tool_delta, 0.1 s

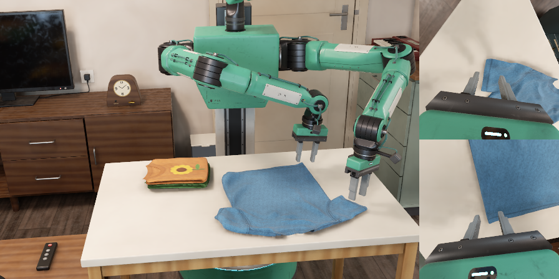R 312 760 1594, -12 99 -1, -98 -12 -15, 42. L 425 761 1334, -10 99 -8, -75 -13 -65, 46. Base. Camera 1586, -1 39 92, 100 3 0

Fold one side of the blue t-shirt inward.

R500500514500500500500 L500498515500500500500 B500500500
